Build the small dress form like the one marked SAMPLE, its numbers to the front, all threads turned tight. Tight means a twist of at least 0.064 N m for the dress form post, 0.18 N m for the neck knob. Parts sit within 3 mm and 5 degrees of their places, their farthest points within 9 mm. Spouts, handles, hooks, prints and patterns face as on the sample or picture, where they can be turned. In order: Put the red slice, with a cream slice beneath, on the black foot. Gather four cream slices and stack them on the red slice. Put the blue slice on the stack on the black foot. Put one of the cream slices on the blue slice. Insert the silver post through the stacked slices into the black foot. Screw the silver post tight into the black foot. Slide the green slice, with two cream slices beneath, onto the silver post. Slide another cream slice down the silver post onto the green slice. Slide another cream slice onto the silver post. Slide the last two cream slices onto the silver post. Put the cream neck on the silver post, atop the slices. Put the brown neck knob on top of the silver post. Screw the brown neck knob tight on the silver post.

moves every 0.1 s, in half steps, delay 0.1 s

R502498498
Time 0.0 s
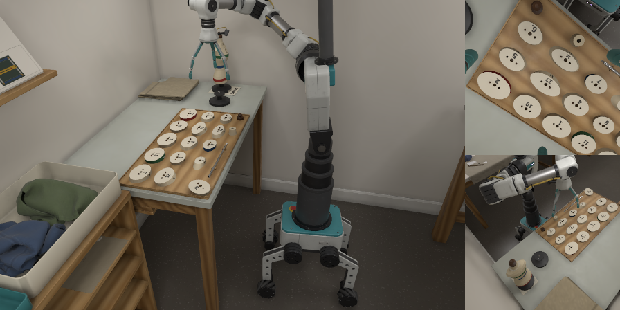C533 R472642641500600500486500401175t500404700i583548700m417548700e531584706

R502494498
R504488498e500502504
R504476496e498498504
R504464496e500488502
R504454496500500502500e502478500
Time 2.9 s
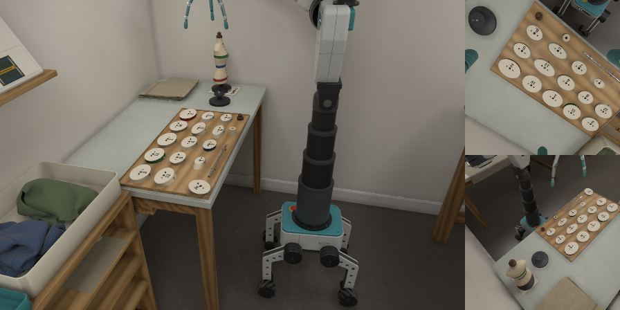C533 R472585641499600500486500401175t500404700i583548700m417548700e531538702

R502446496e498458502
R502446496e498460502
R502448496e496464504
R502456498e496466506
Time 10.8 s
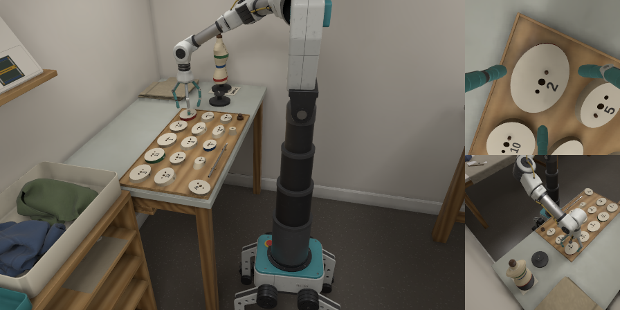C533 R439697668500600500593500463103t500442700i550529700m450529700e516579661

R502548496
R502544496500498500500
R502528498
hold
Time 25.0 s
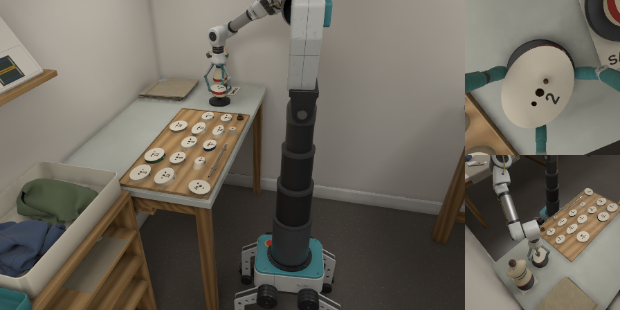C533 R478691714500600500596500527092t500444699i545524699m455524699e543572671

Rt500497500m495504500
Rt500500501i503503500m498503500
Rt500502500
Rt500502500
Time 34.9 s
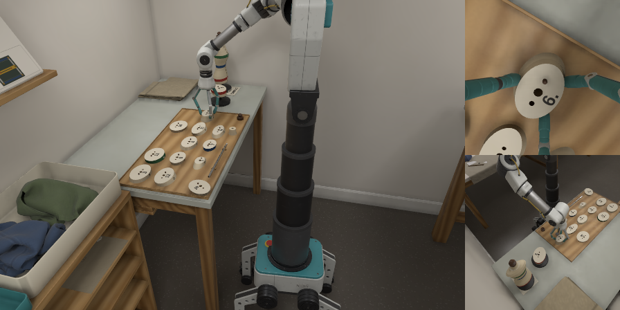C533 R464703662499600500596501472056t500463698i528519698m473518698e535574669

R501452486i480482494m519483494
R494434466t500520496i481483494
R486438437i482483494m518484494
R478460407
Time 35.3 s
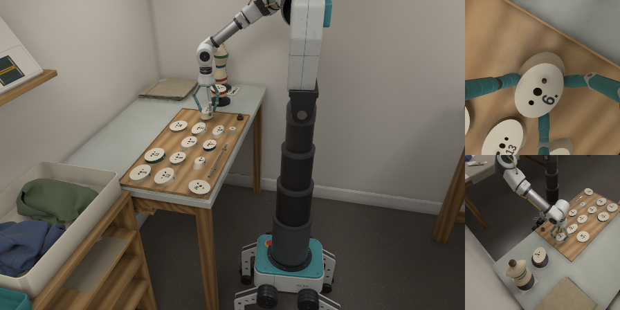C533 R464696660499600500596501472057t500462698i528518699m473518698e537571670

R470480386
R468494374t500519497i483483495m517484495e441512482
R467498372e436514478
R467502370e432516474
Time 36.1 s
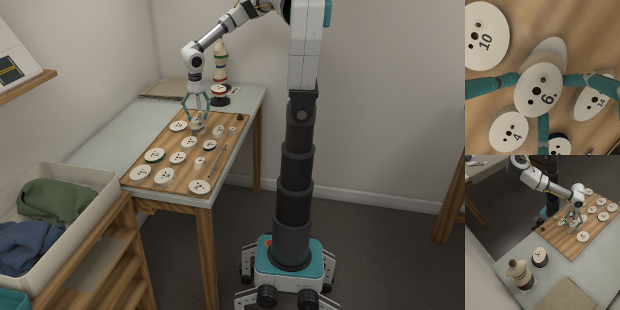C533 R454693623499600501596501471057t500461699i529517699m473517698e519575663

Ri484484495m515485495
R502496494500500502500
hold
hold
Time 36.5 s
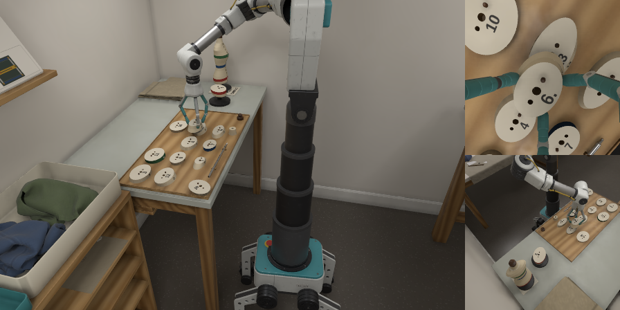C533 R453693620499600501596501471057t500461699i529517699m473517698e518575662

R502498498
R500498494i485484495m514485495
R494496472
R488496445
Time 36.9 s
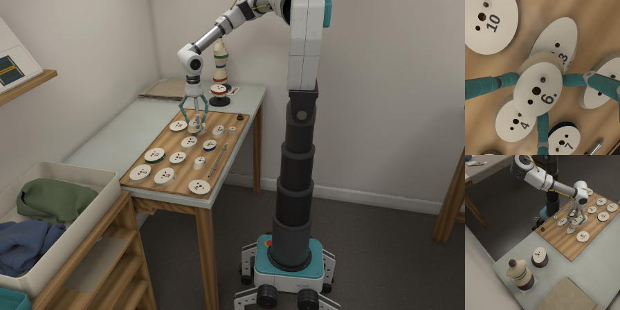C533 R453693619498600501596502471057t500461699i529516699m473517698e517575662

R483494419500498502500
R480494405t500521496m513484496
R480498403502498502500
R480504413502498502500
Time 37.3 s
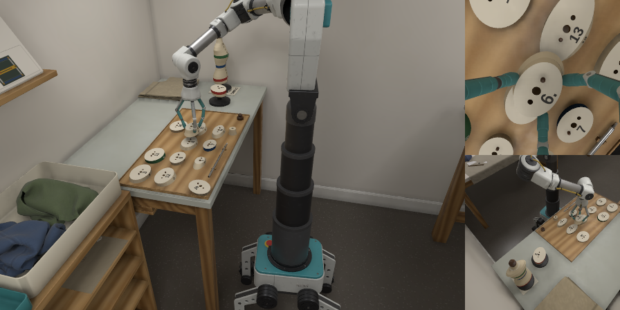C533 R450693605498600501596503472057t500461699i529516699m472516699e509578657

R488508439e462512472
R494512466i486484495e479508483
R499512486
R502510494
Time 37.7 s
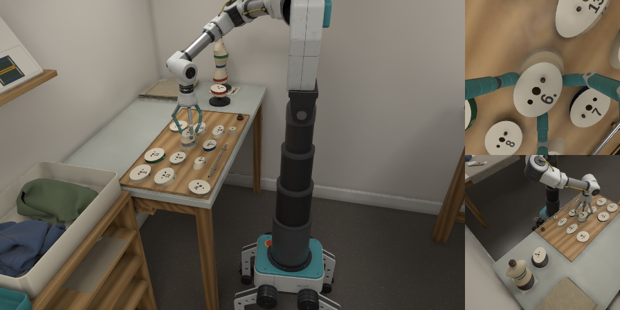C533 R448695598497600502596503473057t500461699i529516699m472516699e504580653

R502508498
R502508498
R502508498i487483496m513485496
R502510498
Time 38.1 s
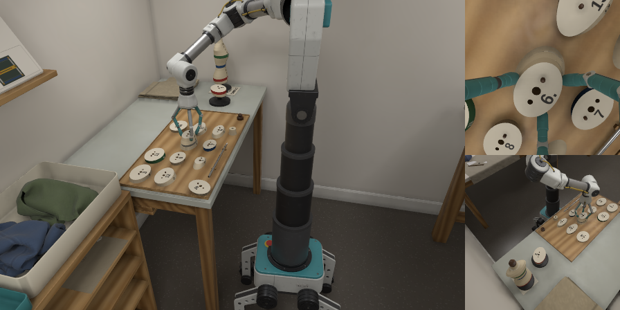C533 R448697598497600501596503473057t500461699i529516699m472516699e504581653

hold
hold
Rm512484495
hold
hold
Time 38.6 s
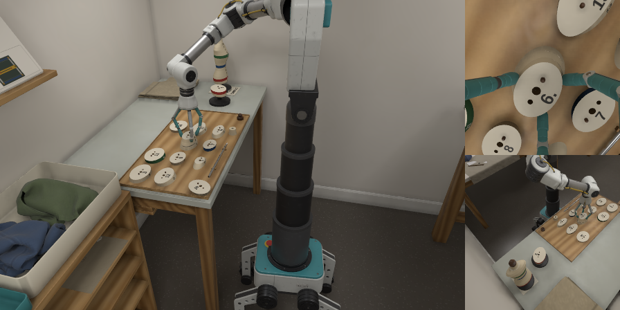C533 R448698598497600501596503473057t500460699i529516699m472516699e503581653

R502506498t500532492i478478492m521479492
R502512498t500534491i476477490m523478491
R502516498t500531492i476476490
R502518498m523477490
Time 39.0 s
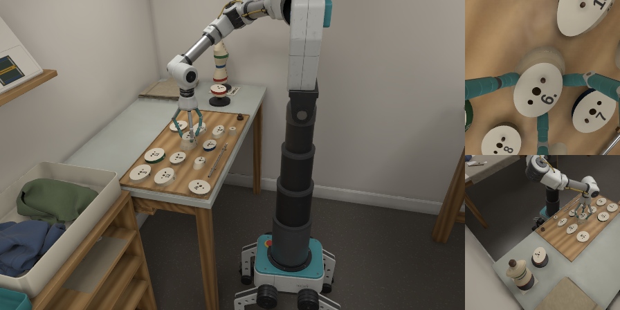C533 R448699598497600502596503472056t500461699i529516699m473516698e503582652

R502516498
hold
Rm521478492
Rt500531493i468483490m529483490
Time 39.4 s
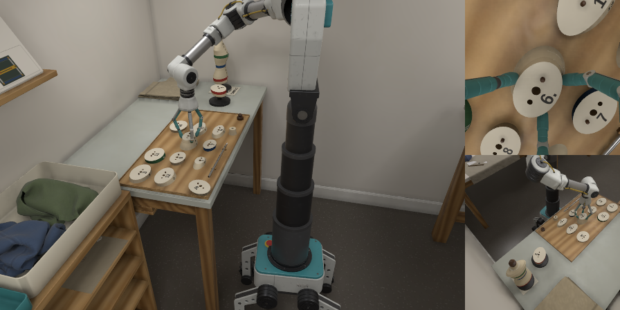C533 R448699598497600502596504472056t500460698i529516698m474516698e503582652

hold
hold
R504502500t500527495i478478492m523481492
R504490500t500525495i482478493m518480493
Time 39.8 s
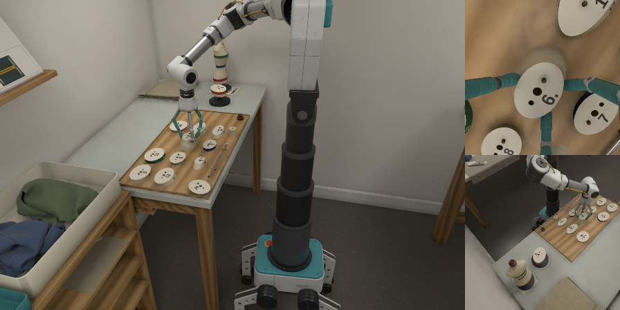C533 R448699598497600502596504472053t500461698i524520698m478519697e503582652

R504474500t500524496i485478494m516480494
R500456496t500523496i487479494m514481495
R480440477t500523496i487481495m512482495
R459436459i488483495m510483496
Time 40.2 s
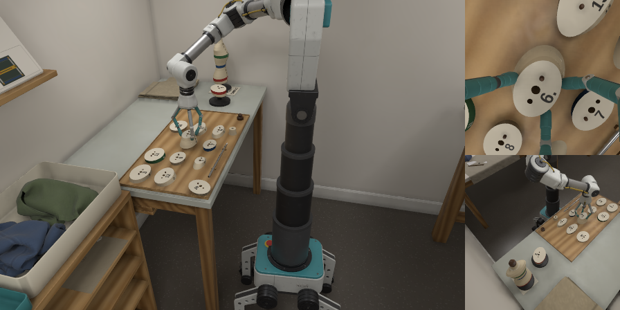C533 R447694597497600501596503472053t500459699i525517698m478518698e503580653

R434454436t500523496i488483495
R414474419i489483495m509483496e426506435
R406492408e416514417
R402498406t500523496i490483496m508483496e416516407
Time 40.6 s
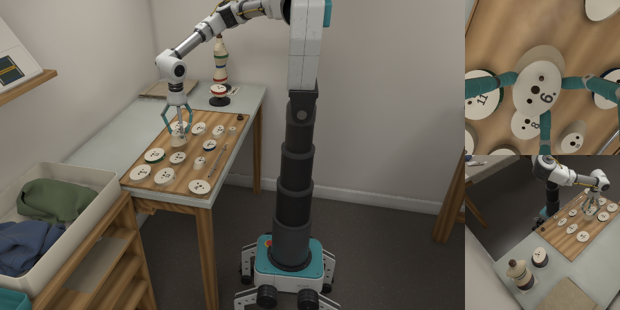C533 R435689586497600501596503473054t500459699i525517698m477517698e492580644

R401500404
R404500408i492483496
R416500417
R431500432m507484496
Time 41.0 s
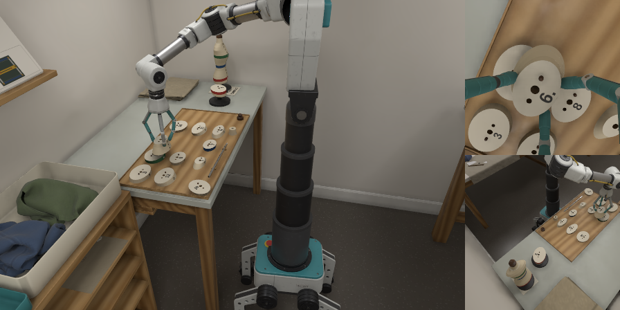C533 R419690571498600501596502473054t500459699i525517698m477517698e480583627

R457500457
Ri493483497m506483497
hold
hold
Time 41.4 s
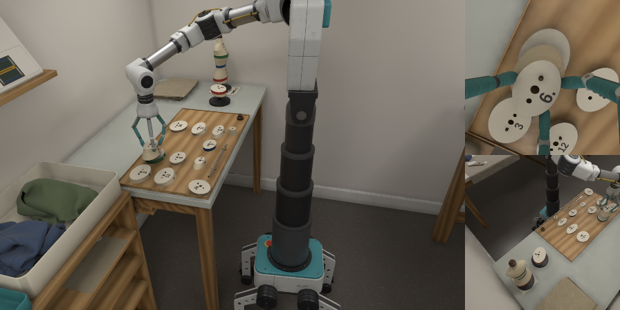C533 R413690566497600502596503473054t500458699i525517698m477517698e476584621

R502496498500500502500i494483496
hold
Rm505483497
R497496484500502502500
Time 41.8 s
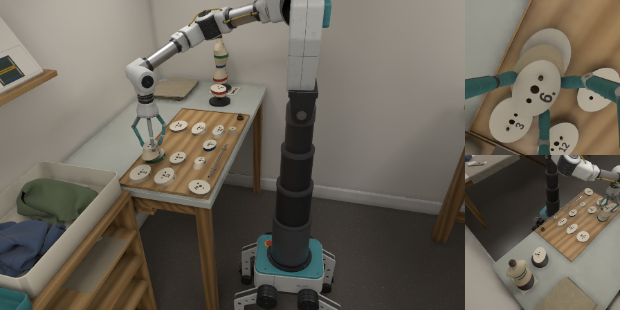C533 R413690566497600501596503473054t500458699i525516698m477516698e477584621

R491496456
R483496427500502504500
R478494403502502504500i495483497
R475494393502502504500
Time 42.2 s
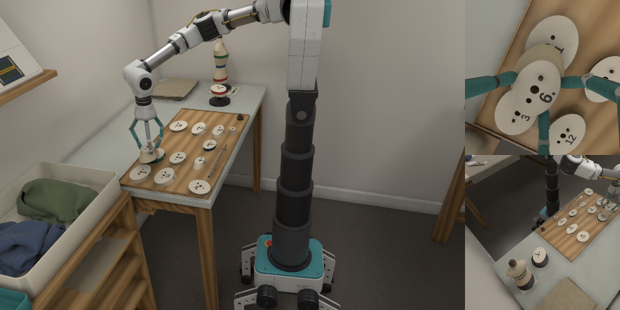C533 R410690557495600501596505471054t500458699i525516698m476516698e473585614

R475496391502502504500
R478502409500502504500
R486510439
R494514468
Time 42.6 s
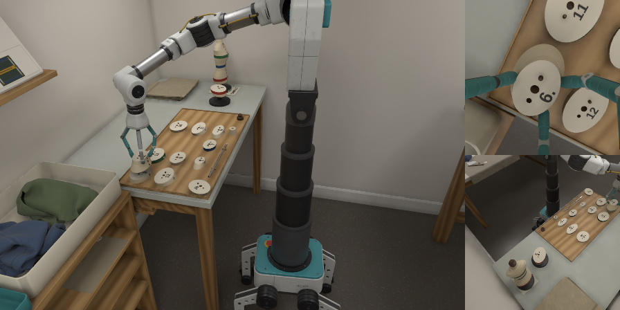C533 R406690542494600502595506470054t500458699i526516699m476516698e469586600

R499512486
R502510494500500502500
R502508498
R502508498
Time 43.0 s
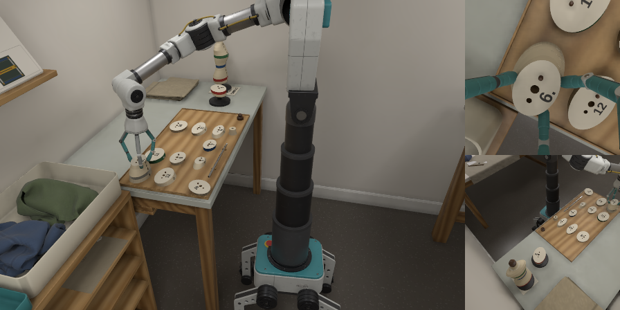C533 R406693540493600502595507470055t500458699i526516699m476515698e469588598

R502510500
R502508498
hold
hold
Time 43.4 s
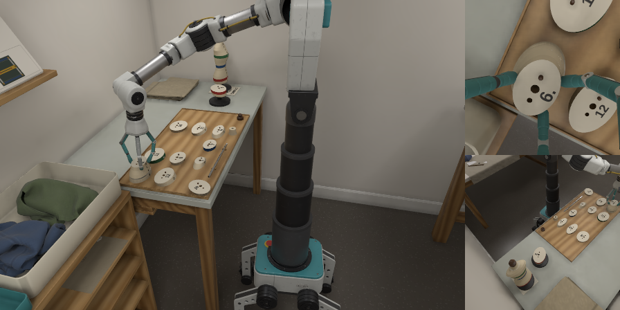C533 R406694540493600502595507470055t500458699i527516699m476515698e469588598

hold
R502506500t500534492i484478493m516479493
R502512498t500536491i482477492m518477492
R502516498t500533492
R502518498m517477492
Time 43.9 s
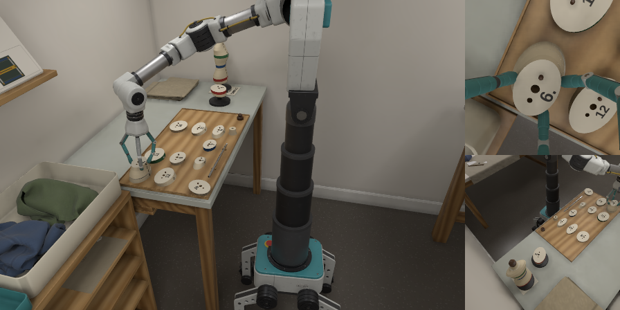C533 R406695540493600502595507470054t500459699i526516699m476515698e469589598

hold
hold
R502512500
Ri483477492m515477493
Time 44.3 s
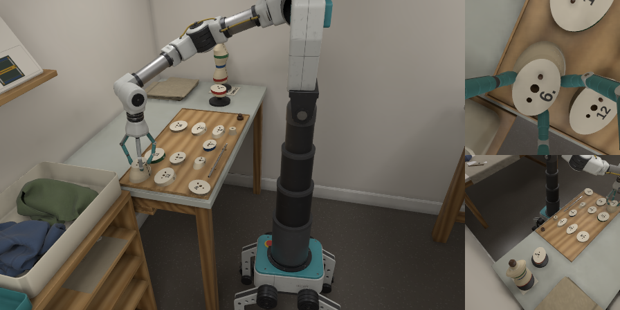C533 R406696540493600502595507470054t500458699i527515698m477515697e470590597

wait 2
R502502500t500531493i487478494m511479495
R502490500t500529494i489480495m509480496
R502470500t500528494i490481495m508482496
R504448504t500527494i491482495m507483496
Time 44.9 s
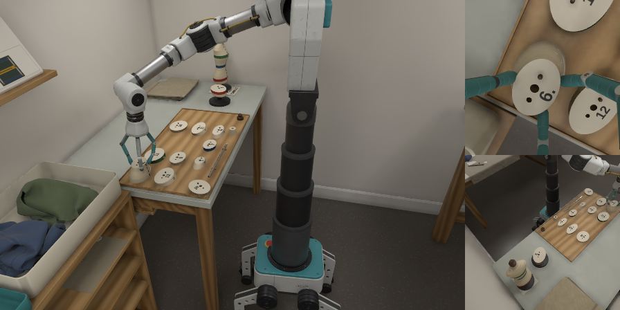C533 R406695541493600502595507470054t500458699i527515698m476515698e470589598

R516430527500496500500t500526495i491483496m507483496
R528426560500492500500i492484496m507484496
R542438593500488500500t500525495
R552452615500486500500m506484497
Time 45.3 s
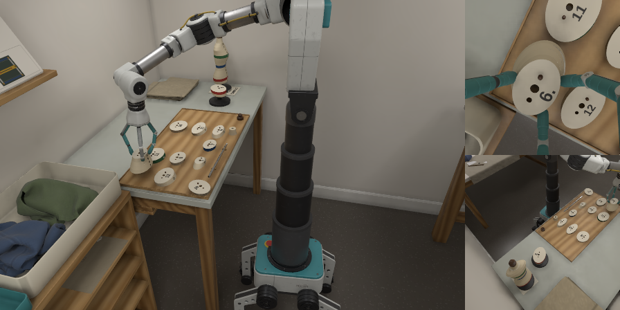C533 R409684548493600502596508474055t500458699i527515698m476515698e471582610

R558464626500486500500
R561468630500484500500e560466622
R561470630500484498500
R561472628500484498500i493485496m507485496
